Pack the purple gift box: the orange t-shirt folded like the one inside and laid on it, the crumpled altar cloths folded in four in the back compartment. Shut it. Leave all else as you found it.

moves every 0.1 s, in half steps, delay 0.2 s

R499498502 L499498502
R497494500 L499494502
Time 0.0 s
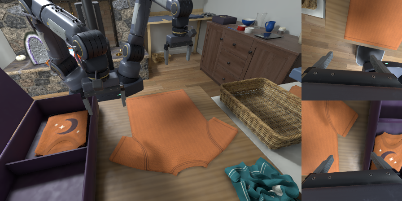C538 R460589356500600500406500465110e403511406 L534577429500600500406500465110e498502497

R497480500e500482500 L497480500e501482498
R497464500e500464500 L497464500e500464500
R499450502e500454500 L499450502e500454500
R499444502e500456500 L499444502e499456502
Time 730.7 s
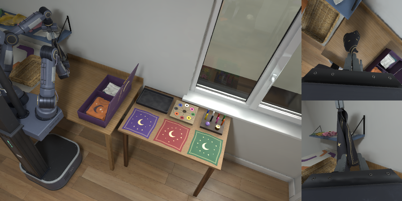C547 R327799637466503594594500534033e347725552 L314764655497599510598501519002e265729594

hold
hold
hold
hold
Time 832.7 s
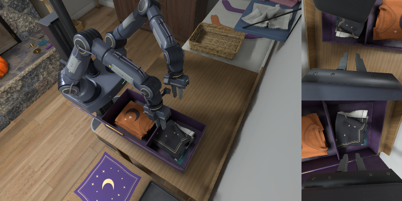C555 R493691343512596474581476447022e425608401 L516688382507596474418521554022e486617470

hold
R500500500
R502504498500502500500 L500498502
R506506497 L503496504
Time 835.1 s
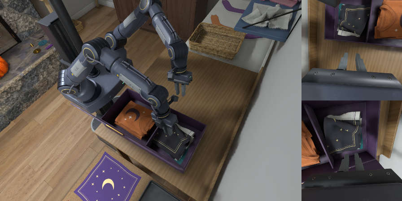C555 R502699338515596476577473442016e432616395 L520687385505595469417521552022e488617474

R504508497 L501496504
R506508497500500498500 L501496506498498500500
R506508497500502498500 L503498506
R506506497502502498500 L503498504498500502500
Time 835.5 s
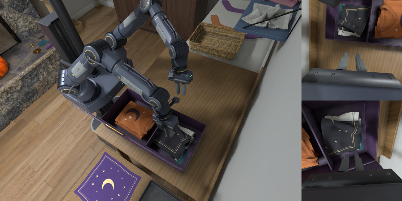C555 R503701337515596477576473441012e434618394 L520687385505595468417522551022e488617476

R506506497502502498500 L502496502
R505508495 L501496504
R504508497500502498500 L501498504498500500500
R504508497500502498503 L501498504
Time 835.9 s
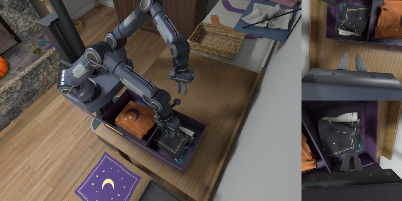C555 R505703336516596477575473440012e435619393 L521687386504594467417521551022e488617476

R504508497 L503496504
R504508497502500498500 L503496504498500500500
R504508497 L503498504
R504508497502502498495 L501498504
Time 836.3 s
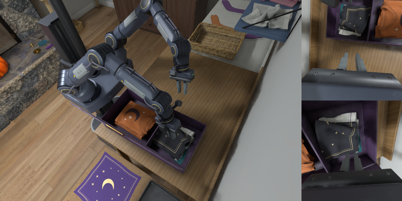C555 R506705336517596477574472439015e436621392 L522686387503594466417521551022e488617477

R506508497500502498493e512516500 L501496504498500502500
R506508497 L501496504
R506508499500500500500 L503496504
R504506497502502500500 L503496504498498500500
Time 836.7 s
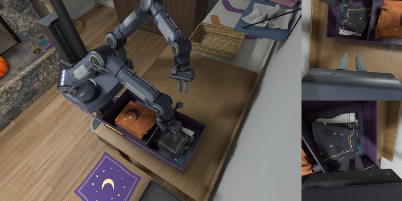C555 R507707335518596478574472438015e437623392 L523686387502594465416521551022e489618478

R502508498 L503498504
R504508499 L501498504
R504508499500502498500 L501498504498500500500
R504508497 L503498504
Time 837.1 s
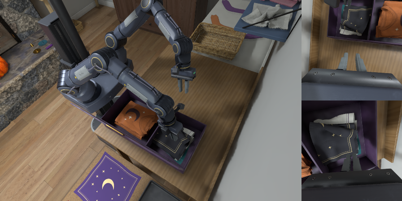C555 R509709334518596478573472438006e438625391 L524686388502593464416521550022e489617479

R504508497 L503496504
R506508497502500500500 L500496502
R504510497 L501498504498500502500
R504510499 L501498504
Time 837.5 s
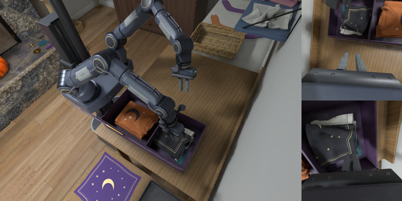C555 R510711334518596478572472437006e439627390 L524685389502593463416521550022e489618480

R504508499500502498500 L503498504498500500500
R504508499 L501496504
R502508498 L501496504498500500500
R504508497502500500494 L501496504
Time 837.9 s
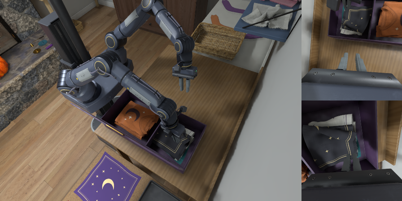C555 R511713333519596479571472436006e440629389 L525685389501593462416521549022e490618481

R504508497 L503498504
R504510499502502498500 L502498502498500500500
R502510500 L500498502
R502508500 L501498504498500502500
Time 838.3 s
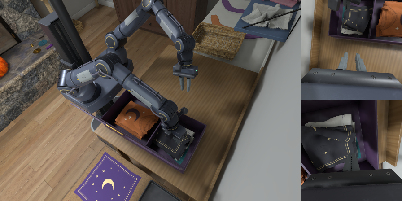C555 R512716333519596480571472435000e441631388 L526685390501592461416522549022e490618482

R502508498 L501496504
R502510498 L503498504
R502510498500502500500 L503496504498498500500
R502510500 L503498504
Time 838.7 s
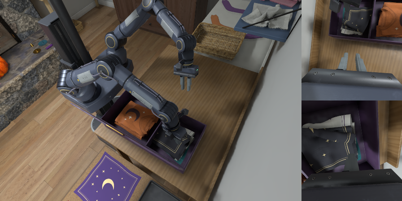C555 R513718333519596480571472435000e442632387 L527685390500592461415521549022e490618482

R500510500502502498500 L501496506
R500510500 L501498504498500500500
R500508500 L501496504
R500508502
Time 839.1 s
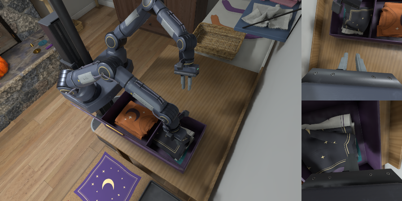C555 R514720332520596480569472434000e443634386 L527684391500591459415521548022e490618484

R500510500 L503496504498500500500
R500512500
R500512500 L503498504498500502500
R498510500 L501498504
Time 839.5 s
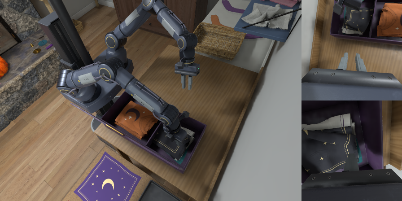C555 R514723332520596480569472434000e443636386 L528684392500591458415522548022e491618484

R498508500 L503498504
R498510500 L500496502498500500500
R498510500 L501496504
R498510498 L501496504498500500500
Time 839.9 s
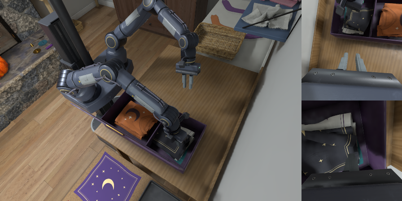C555 R514725332520596480569472434000e444637386 L529684392499591458414521547022e491619485

R498510500 L501496504
R498508500 L500498502
R498504500 L500498502
hold
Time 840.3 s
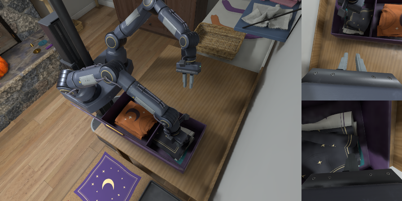C555 R514728332520596480569472434000e444638385 L530684393498590457414521547022e491619486

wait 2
R498498502
R501498504
R503498508
R505498509502502500500
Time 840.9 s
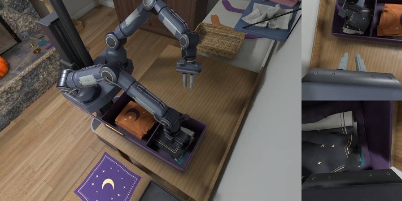C555 R515728332520596480569472434000e445638385 L530684393498590457414521547022e491619486

R505498509
R505498509
R505498509
R505498509
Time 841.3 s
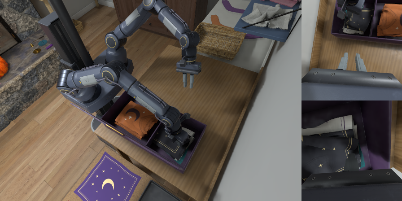C555 R516728334520596481569473433000e445639386 L530684393498590457414521547022e491619486

R505498509
R505498509500500498500
R505498509
R505498509
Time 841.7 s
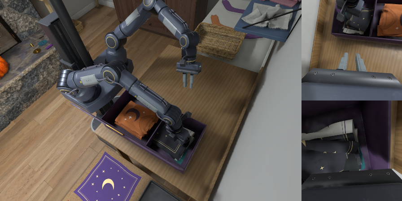C555 R518728336520596481569473433000e446640387 L530684393498590457414521547022e491619486

R508498511
R505498509
R505496509
R505494509
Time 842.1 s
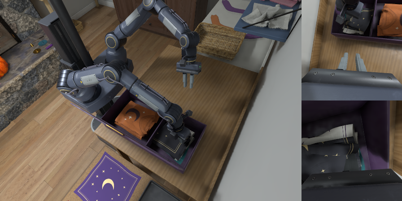C555 R519728338520596481569472433000e446640388 L530684393498590457414521547022e491619486

R505496509
R505496509
R505494507e507512509
R505494507e507512509
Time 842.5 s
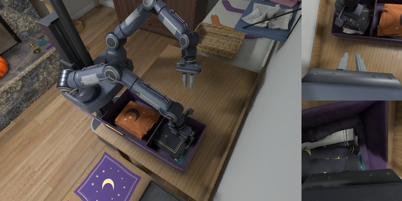C555 R521727340520596481569472433000e447641389 L530684393498590457414521547022e491619486

R505496509e504510503
R505494509
R503494506
R501496504
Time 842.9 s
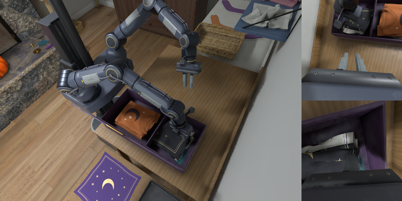C555 R523726341520596481569472433000e447642391 L530684393498590457414521547022e491619486

hold
hold
hold
R498492498500500500510
